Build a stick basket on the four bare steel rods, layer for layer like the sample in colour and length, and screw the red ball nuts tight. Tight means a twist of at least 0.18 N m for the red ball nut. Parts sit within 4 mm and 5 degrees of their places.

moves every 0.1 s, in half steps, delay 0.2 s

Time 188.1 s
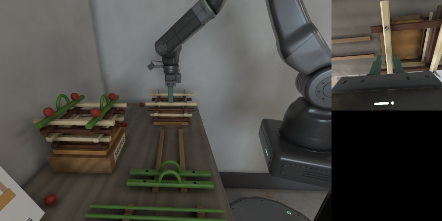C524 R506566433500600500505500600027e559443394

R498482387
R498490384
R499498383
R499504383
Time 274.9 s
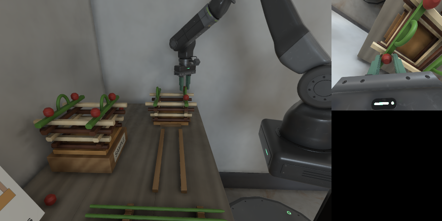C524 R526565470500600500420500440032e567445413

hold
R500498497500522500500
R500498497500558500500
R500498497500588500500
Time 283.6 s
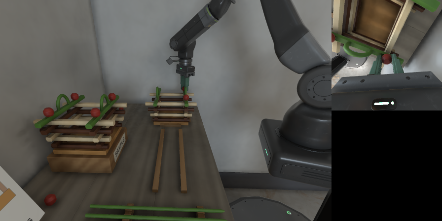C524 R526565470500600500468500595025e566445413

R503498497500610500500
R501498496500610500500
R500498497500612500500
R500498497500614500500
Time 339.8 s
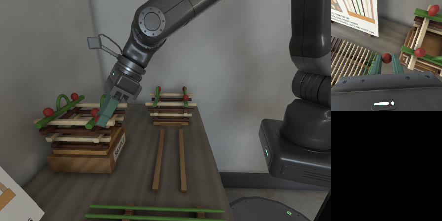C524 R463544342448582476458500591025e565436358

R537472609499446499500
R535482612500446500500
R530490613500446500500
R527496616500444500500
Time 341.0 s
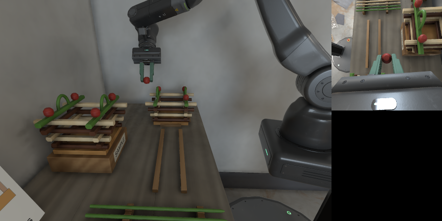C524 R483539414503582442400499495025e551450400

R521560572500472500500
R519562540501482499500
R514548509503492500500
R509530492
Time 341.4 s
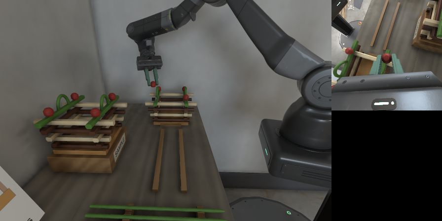C524 R488550435519581445406500466025e542464412

R506512492
R503502497500500500500
hold
hold
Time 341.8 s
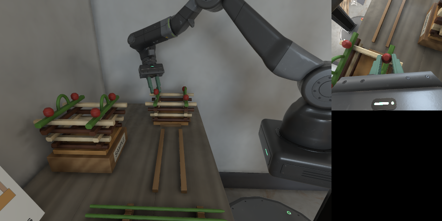C524 R490558436521582447407500463025e541467413

hold
hold
R501500496
R500500494
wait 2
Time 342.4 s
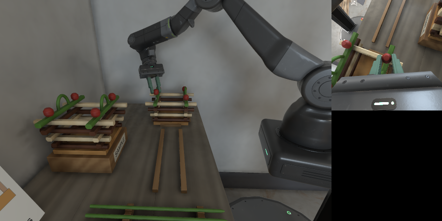C524 R490558436521582447407500463025e541467413

hold
R501510499
R501520499
R501522499
R501516499
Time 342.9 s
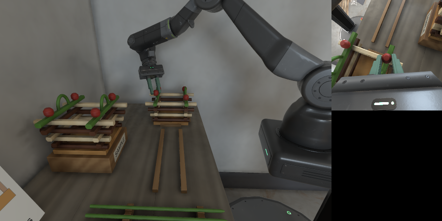C524 R490560436521582447407500463025e540467413

R501510499
R501512499
hold
hold
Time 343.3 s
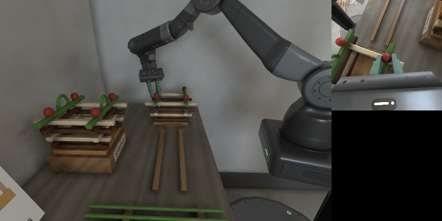C524 R490563436521582447407500463025e539469414

R501502499514500506500
R501502499525500512500
R501502499530500513500
R501502499530500510500
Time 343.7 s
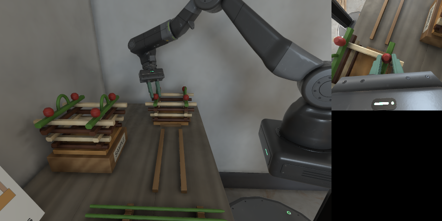C524 R490563436519586452407500463025e540468413

R501502499530500510500
R503502497530500513500
R503502497530500513500
R503502497528500512500
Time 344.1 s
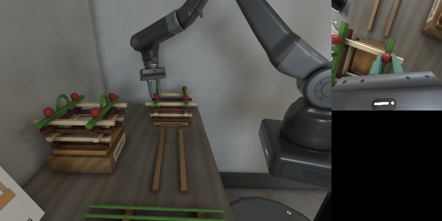C524 R489564436511596473407500463025e544458405

R503502497528500512500
R503504497527506510500
R504504496517538506500
R503504494504572501500
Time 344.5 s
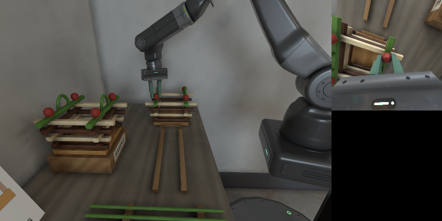C524 R489564437502600495407500464025e549451398

R503504494500594500500
R503502494499606499500
R503502494497608500500
R501502496499608501500
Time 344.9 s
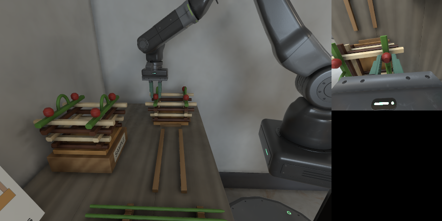C524 R489564437500600501402500520025e551449395

R500502494500610500500
R500502494500610500500
R499502496499610501500
R499502496499610501500
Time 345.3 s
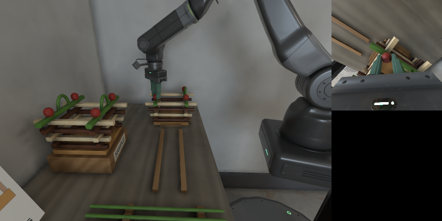C524 R490564437500600501449499586025e551449395

R499502496499610501500
R499502499499608501500
R499502499499608501500
R499502499499610501500
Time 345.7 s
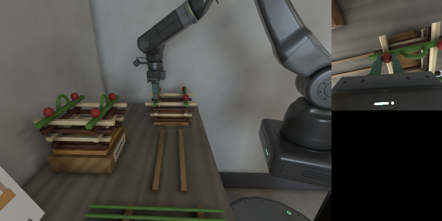C524 R490564436500600500529500596025e551449395

R499502499499610501500
R500502500500610500500
R500502500500610500500
R500502500501610501500
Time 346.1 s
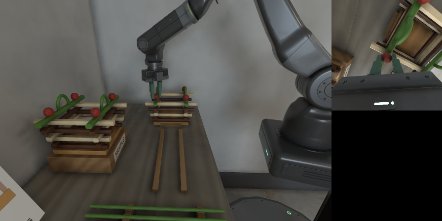C524 R489564436500600500590500543025e550449395

R501502501501610501500
R501502501500610500500
R503502500499610501500
R504502501501608501500
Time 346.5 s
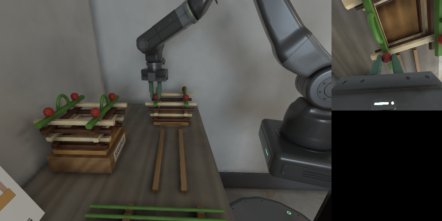C524 R489564436500600500592500461025e550449395

R504502501500608500500
R506502500500608500500
R506502500500596500500
R504502499500578500500
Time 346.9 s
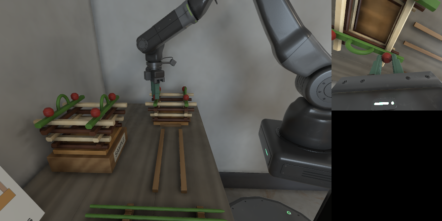C524 R489564436500600500534500406025e550449395

R506502497501546499500
hold
R506502497499504499500
hold
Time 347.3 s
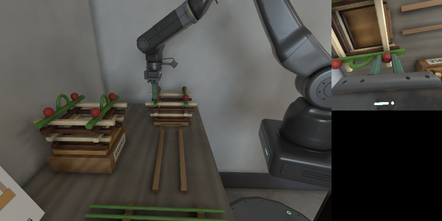C524 R489564437499600500488500401025e550449395

hold
R506502497499500499515
R506502497499500499508
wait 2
R501498499500494500500
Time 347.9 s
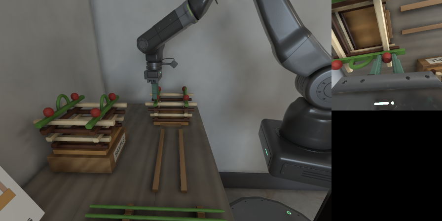C524 R489564437499600500487500401025e551449395

R500498500500462500500
R501498499500426500500
R501498499500406500500
R501498499500396500500
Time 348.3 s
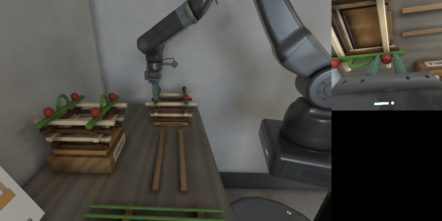C524 R489564436500600500500500400033e550449395

R501498499500392500500
R503498500501392501500
R503498500501392501500
R501500499500392500500
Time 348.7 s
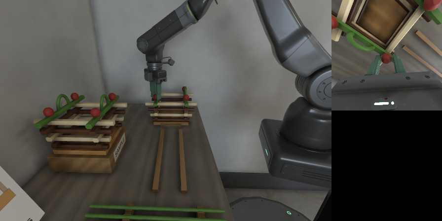C524 R489564436500600500570500428033e550449395

R500500500500392500500
R500498500500392500500
R501498499500392500500
R501498499500390500500
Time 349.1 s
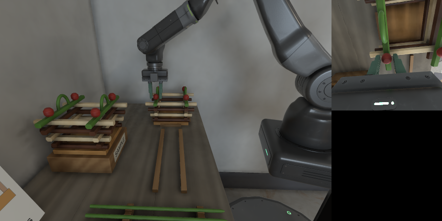C524 R489565436500600500600500504033e550449395

R503498500500390500500
R503498500500392500500
R501500499501392499500
R501500499501392499500
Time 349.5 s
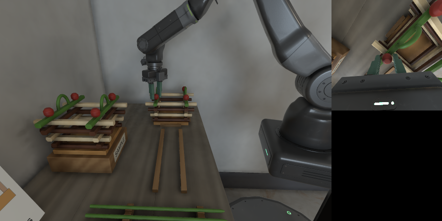C524 R489564436500600500564501577033e550449395

R501498499500392500500
R501498499499392501500
R501498499500392500500
R501498501501392501500
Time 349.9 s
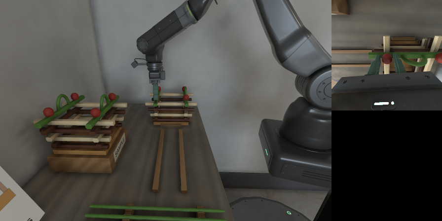C524 R489564436500600500486500599033e550449395

R501500499501392501500
R501500499500392500500
R501498499500392500500
R503498500500392500500
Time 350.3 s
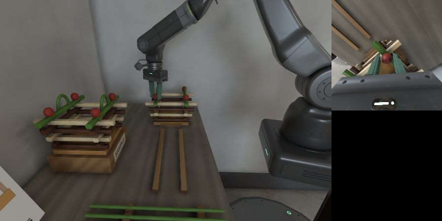C524 R489564436500600500417500556033e550449395

R503498500500390500500
R500498500500394500500
R501498499500406500500
R501500499501422501481
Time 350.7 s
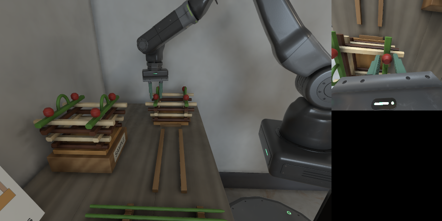C524 R489564436500600500403500475033e550449395

R501500499501456501500
R501498499500486500500
hold
hold
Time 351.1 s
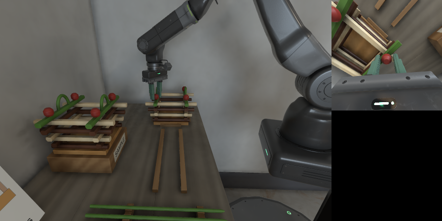C524 R489565436500600500431500428033e550449395

hold
R501498499500506500500
R501498499500538500500
R501498499500574500500
R501498499500596500500
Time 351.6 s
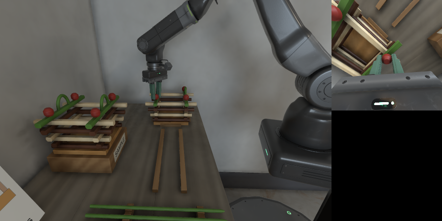C524 R489564436500600500430500428025e550449395

R501498499500604500500
R501498499500608500500
R501498499500608500500
R501498499500608500500
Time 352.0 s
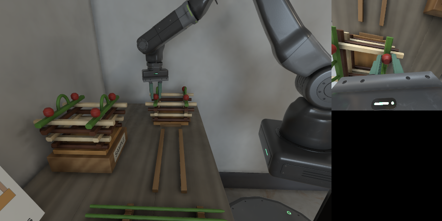C524 R489565436500600500401500488025e550449395

R501498499500608500500
R501498499500608500500
R501498499500608500500
R501498499500610500500
